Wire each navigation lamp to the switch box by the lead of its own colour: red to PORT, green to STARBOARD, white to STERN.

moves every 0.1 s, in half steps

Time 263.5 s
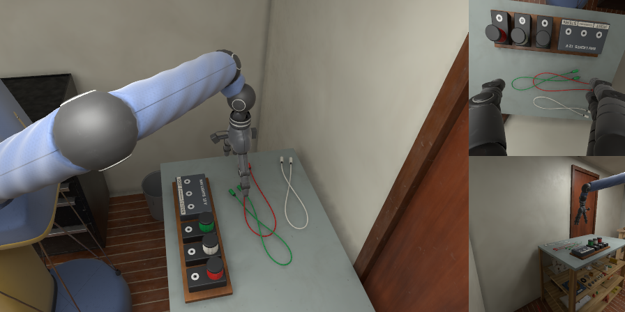C542 R508693448500600500477500597152t500408677i515590678m485590678e448585358

R496498502
B495500500
B483499500
R494494500 B467498500
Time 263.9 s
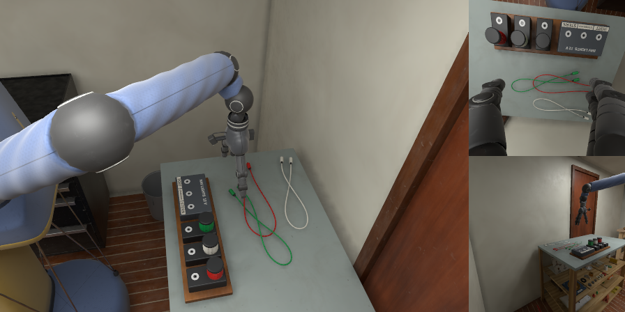C542 R505694447500600500477500597152t500408677i515590678m485590678e445585357

B454498500
B448498500
B448498500
B454498500
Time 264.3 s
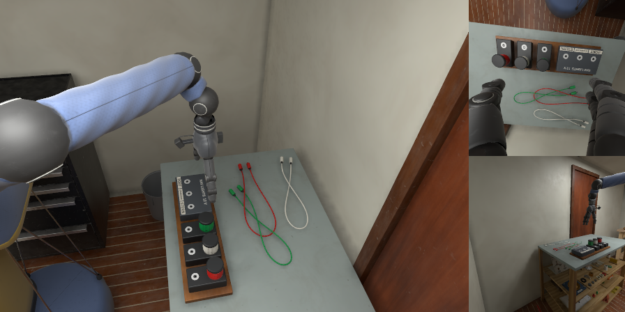C542 R482692440501600501477500597152t500408677i515590678m485590678e425585351

B466498500
B482499500
hold
hold
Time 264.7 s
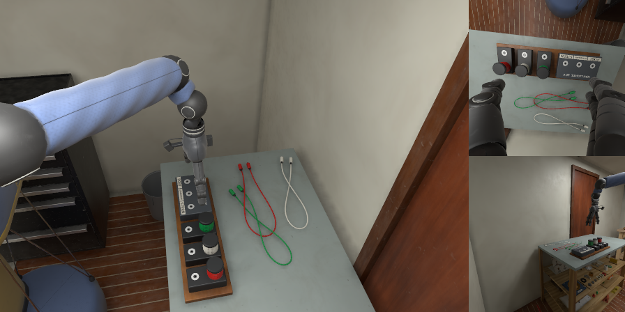C542 R477693439500600501477500597152t500408677i515590678m485590678e417585349

hold
hold
R490492499
hold
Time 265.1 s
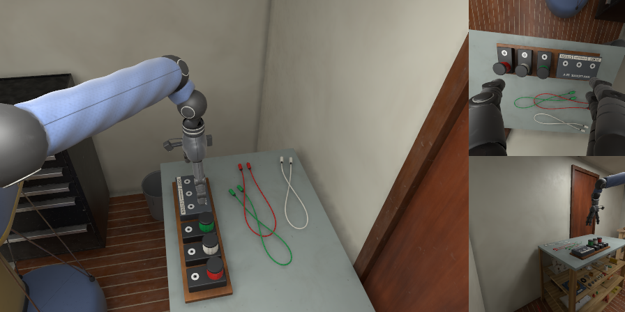C542 R476693438500600501477500597152t500408677i515590678m485590678e416585348

hold
R500500504
hold
hold
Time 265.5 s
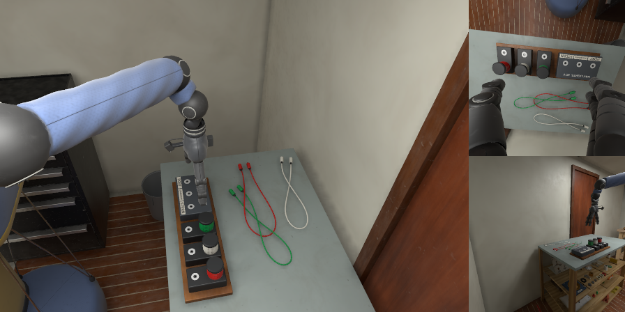C542 R477693439500600500477500597152t500408677i515590678m485590678e416585349

hold
hold
hold
R503512510t500501500i500499500m500499500
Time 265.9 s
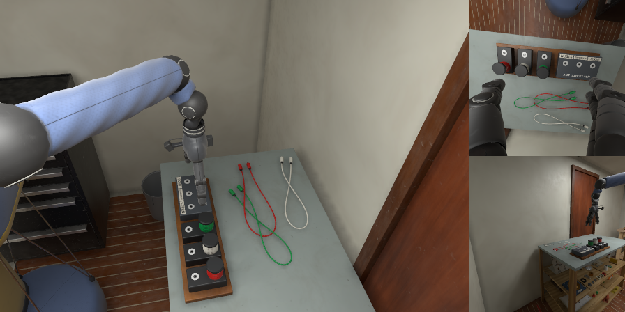C542 R477693439500600501477500597152t500408677i515590678m485590678e416585349

R509526519t500510500i500490500m500490500
R516542529t500512500i500488500m500488500
R521550539500496500500t500511499i500489499m500489499
R526558552500480500500t500508499i500490499m500490499e534530558
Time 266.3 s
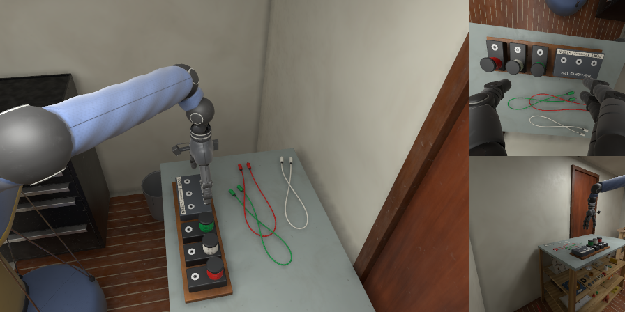C542 R481703446499600500474500597133t500421677i515577678m485577678e422590355

R532558562500462498500t500507500i500489500m500489500e533526572
R535554570500444498500t500506500i500488500m500488500e532524582
R535550574502434498500t500506500i500488500m500488500
R537546578502430498500t500507500i500488500m500488500e535544578
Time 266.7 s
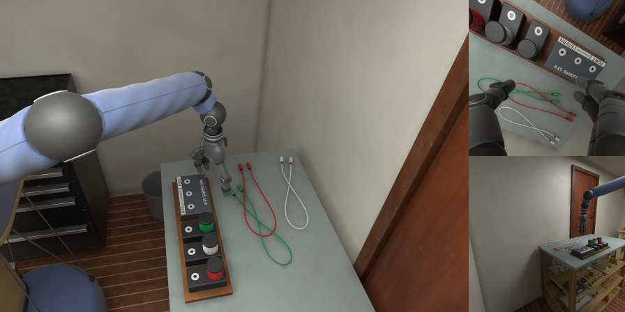C542 R488714458499600500442500582114t500428677i515564678m485564678e428594372

R537544580502430498500t500508500i500488500m500488500e534548582
R538542582502432498500t500508500i500488500m500488500e532552588
R538538586502432498500t500509500i500488498m500488498e526552588
R536536588502434498500t500509500i500488493m500488493e520550595
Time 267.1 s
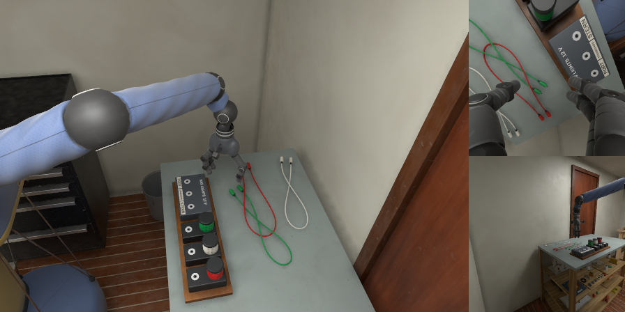C542 R498725478499600500407499538086t500439677i515548677m485548677e434604390

R536536588502434498500t500510500i500488487m500488487e518556593
R536536588502434498500t500510500i500487485m500487485e513556599
R538538590502438498500t500510498i500491489m500491489e507560604
R538540594502454496500t500512490i500497494m500497494e505572610
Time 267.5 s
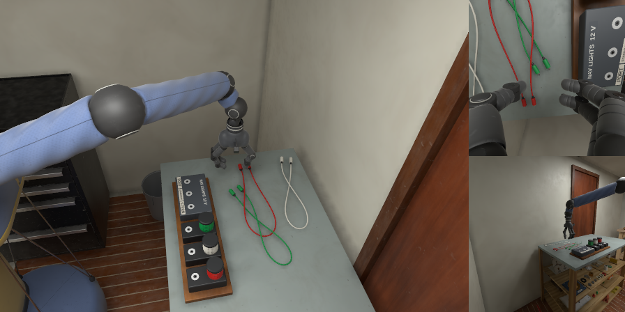C542 R507733496498600501400499493058t500452676i515533661m485533661e436614412

R537546596502472496500t500512485i500498498m500498498e500580616
R532550590502486498500t500512485e492580615
R527550578t500508495i500497499m500497499e489586603
R520546561502500498500t500504504i500494498m500494498e492588583
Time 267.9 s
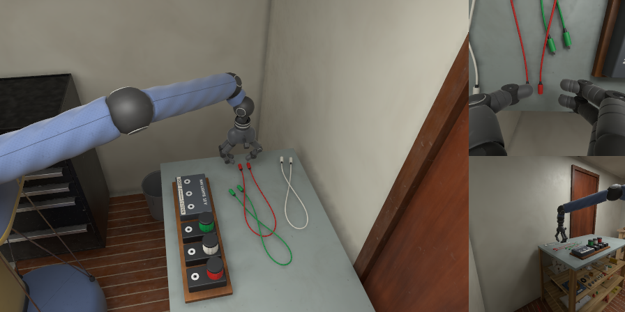C542 R513743513498600502401499483044t500465661i515531660m485531660e435630435

R513544541t500497504i500500501m500500501
R508534524t500500496i500501501m500501501
R501526512t500504494i500498499m500498499
R498512504t500502495i500502500m500502500
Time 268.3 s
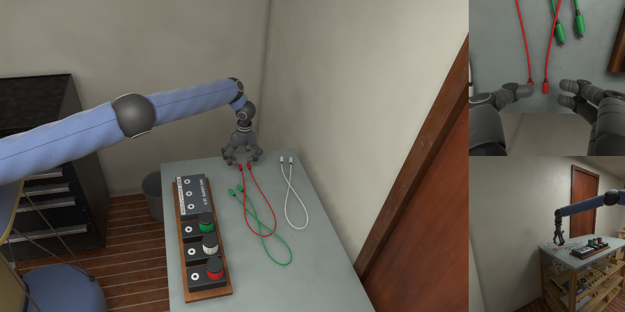C542 R515752519499600502401499484039t500467660i515529659m485529659e434640444

R496504502t500501498i500499499m500499499
Ri500503501m500503501
hold
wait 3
R494496498
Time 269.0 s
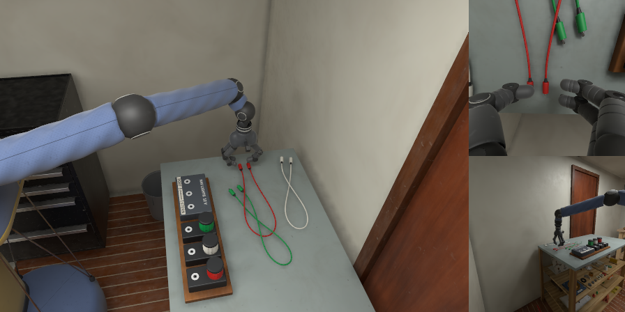C542 R515752519499600502401500484042t500467658i515531660m485531660e434641444

hold
hold
hold
R500506496500494500500t500504500i500497500m500497500
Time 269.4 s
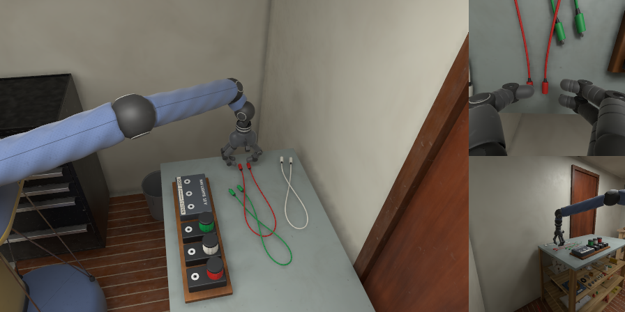C542 R515752519499600502401500484042t500467658i515531660m485531660e434640443

R501514490502488498500t500506500i500495500m500495500
R501526488502484498500e508532495
R501534490500484500500t500504500i500495500m500495500e506546502
R500542496500490500500i500496500m500496500
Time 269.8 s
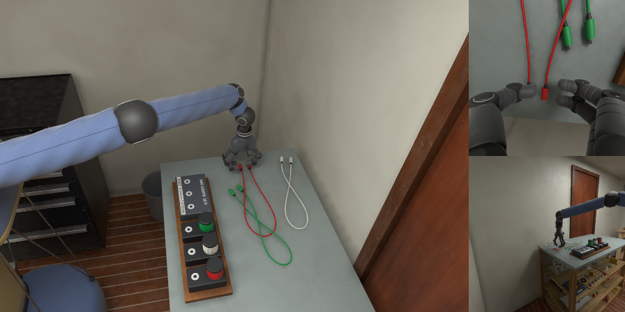C542 R516757517500600503404500474031t500473658i515527660m485527660e436644441

R498540498500496500500t500502500
R496530500t500499499
R496522502t500505497i500495498m500495498
R493512513t500501499i500498499m500498499
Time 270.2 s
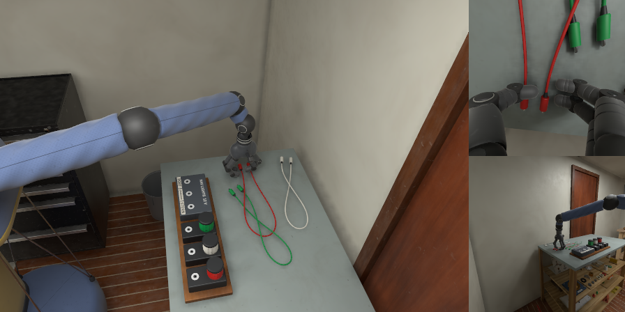C542 R516764516499600503404500472027t500474658i515524660m485524660e436649441

R492504523t500505498i500495498m500495498
R490498531t500498502i500502501m500502501
R490498529t500498503
R493500517t500496504
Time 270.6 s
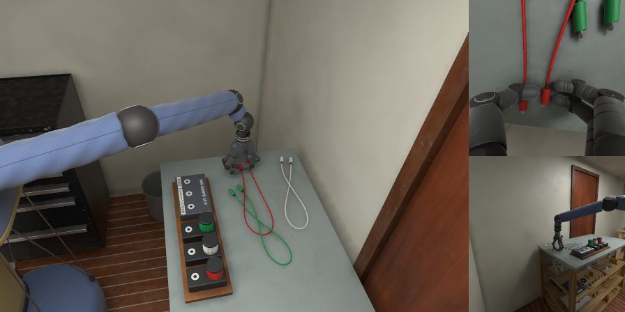C542 R515765522499600503404500472023t500476658i515522659m485522659e434651447

R498504502
R498508496
R496510494t500498501
hold
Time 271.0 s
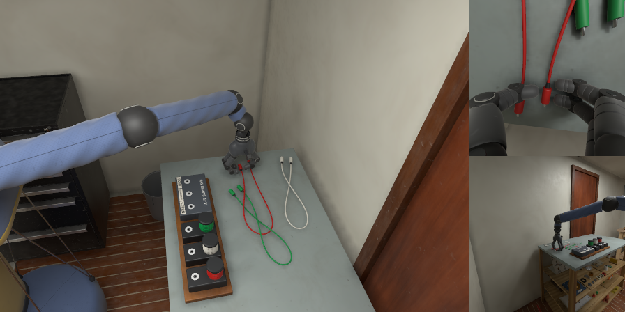C542 R515766522500600503404501472025t500475659i515523660m485523660e434652447

Rt500498501
hold
Ri500501501
Rt500504501i500497501m500496501
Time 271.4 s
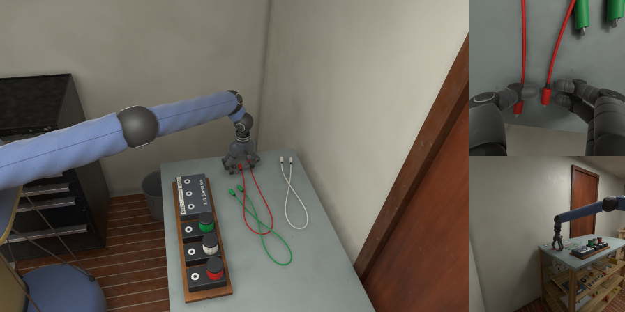C542 R515766522500600503404501472026t500475659i515523660m485523660e434652446

R496502498t500505500i500496501
R496500498i500495500m500495500
Rt500504499i500495500m500494499
Rt500504500i500495500m500495500
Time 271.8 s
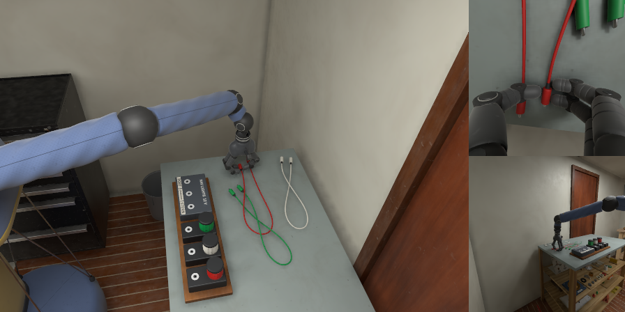C542 R515766522500600503404501472015t500480659i515517660m485517660e434652447

Ri500495500m500495500
Rt500504500i500495500m500495500
Rt500499500i500495500m500500499
Rt500500499i500499500m500499499
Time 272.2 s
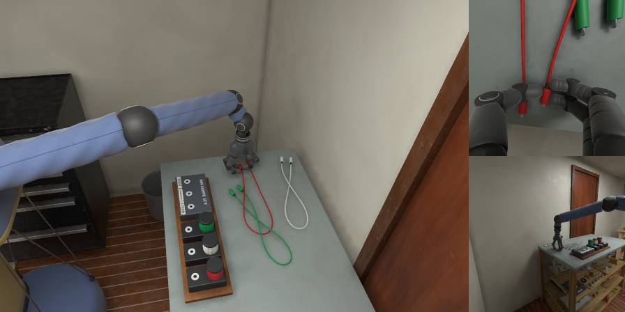C542 R515766522500600503404501472010t500481659i515513660m485515660e434652447

Rt500506496i500496497m500494497
Rt500513493i500492495m500489495
Rt500517490i500488493m500486493
Rt500516491
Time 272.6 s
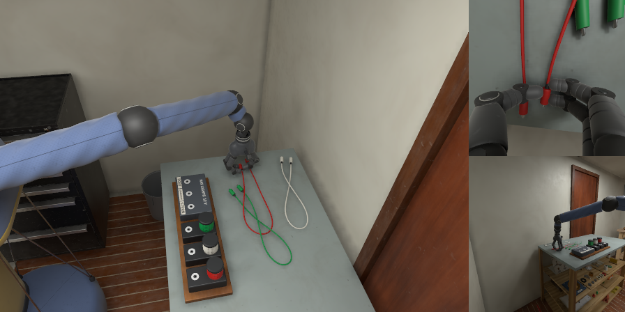C542 R515766522500600503404501472007t500483657i515512659m485513659e434652447

hold
hold
R496490500i500488494
R496480500
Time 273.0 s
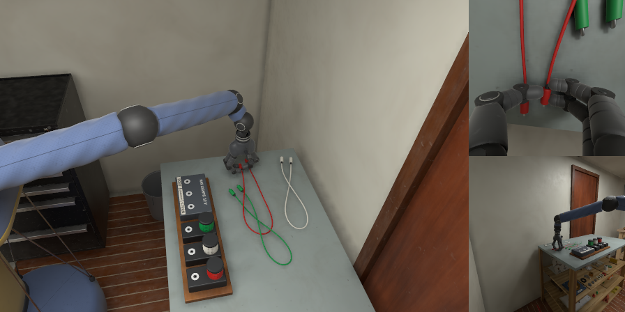C542 R515765522500600503404500472006t500484658i515512659m485513660e434652447

R496464498
R496454498
R496454498
R496464500
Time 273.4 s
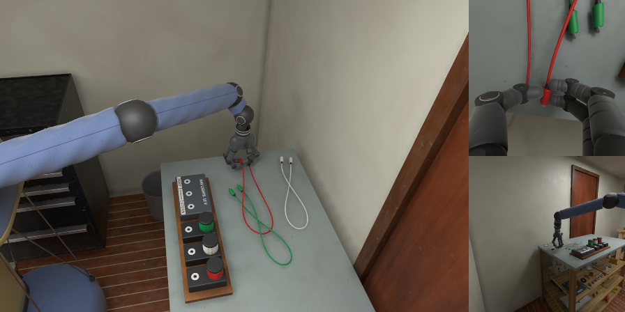C542 R515757522500600503404501472006t500483658i515512659m485513660e434646446

R498476500
hold
hold
hold
hold
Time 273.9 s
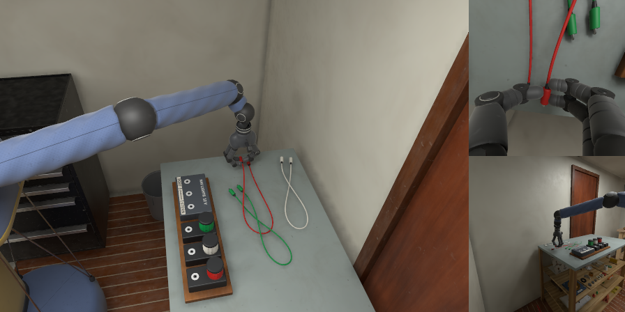C542 R515755522499600503404500472006t500483658i515512659m485513660e433645446

R494480496
R489460493
R481444483
R470438470500502500500
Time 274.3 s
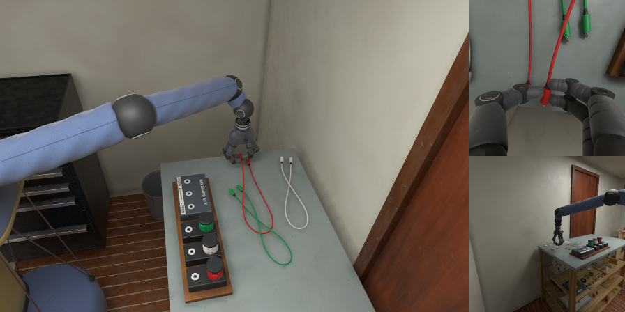C542 R514749520500600503404501472006t500483658i515512659m485513660e434639441

R459432451500510500500
R450430437500524500500
R445434428500540502500
R443442422498554504500e513462395
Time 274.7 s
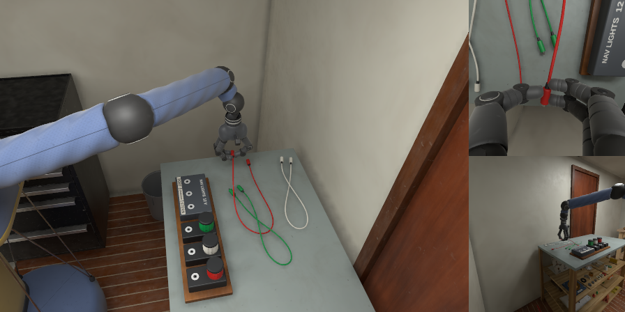C542 R504734508501600504401502488006t500483658i515512659m485513660e438625418

R446452419496564504500e502454412
R449458423494570502500e491446432
R451462425490574505500e487450453
R455466425489574509500e484450469
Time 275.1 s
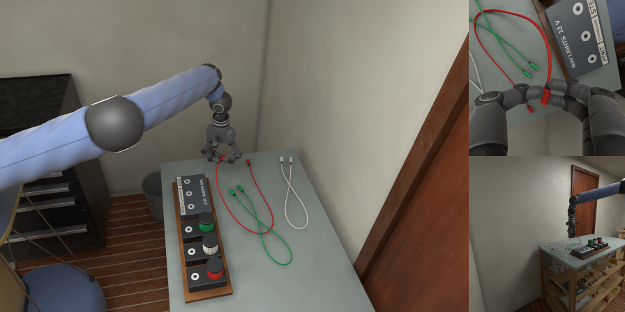C542 R494725491501600500407501537006t500483658i515512659m485513660e437613400

R459470425485572513500e483454483
R463474424483570515500e483462491
R465476424483570519500e486468495
R467478424484568523500e486472495
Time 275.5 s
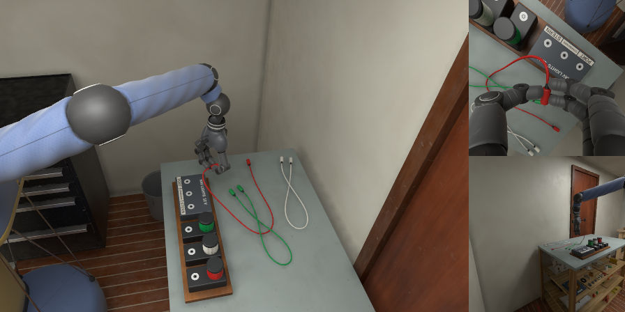C542 R486721477492599493433499574006t500483658i515511659m485513660e433603394

R471480422486568525500e491480485
R473482422490566527500e494488470
R473484422494564526500e502504446
R473486422496564528500e507520423
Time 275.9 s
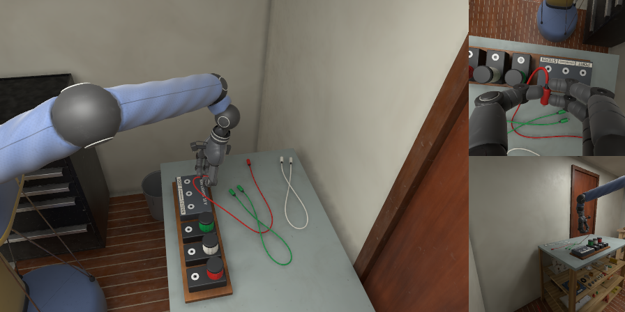C542 R479717458468595496481498598006t500483658i515511659m485513660e432599384

R477490421500564528500e511538397
R479492425502562528500e508552377
R479494431506558526500e503562367
R482494437507554522500
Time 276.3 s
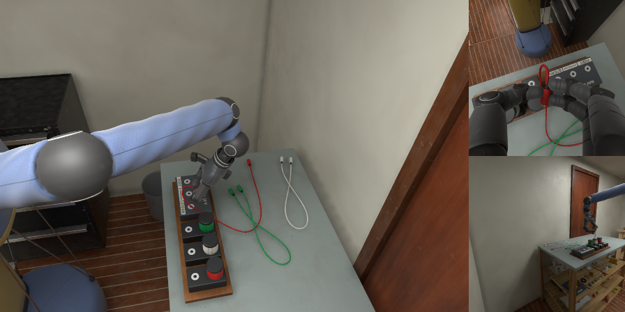C542 R475715443453587516527497596006t500483658i515511659m485513660e432608357

R484496441507550520500
R484496447509548517500
R485500451511546515500
R487500449513544515500
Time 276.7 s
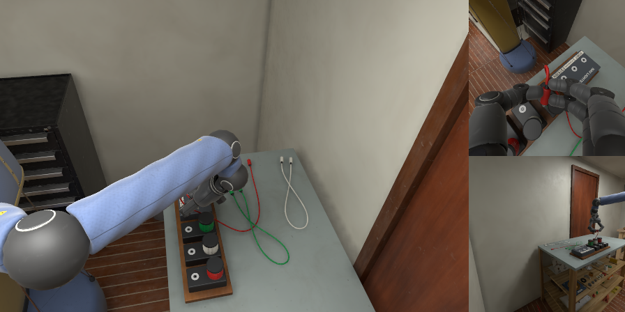C542 R472714431453579538559496580006t500483658i515511659m485513660e427624326

R489500453515544513500e447580369
R489502455515544511500
R489502457517544509500
R489502457517544509500
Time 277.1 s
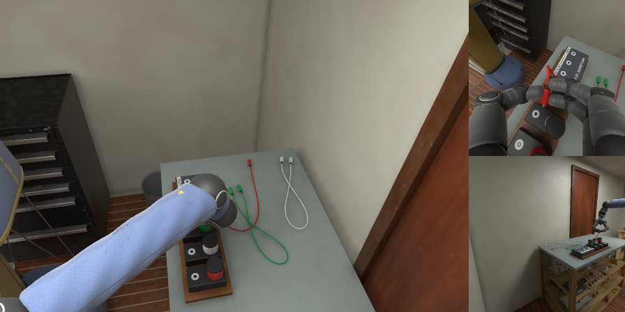C542 R471715422461572557580496560006t500483658i515511659m485513660e414640299

R489504457518546507500
R489504457520548505500
R491506457522550505500
R491506457522552503500
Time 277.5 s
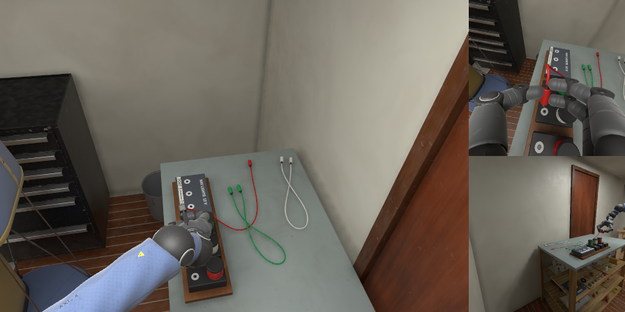C542 R469716412483560578597494525006t500483658i515511659m485513660e392656276

R491508457524554500500
R491510460524554496500
R494512464524554494500
R494512468524554492500
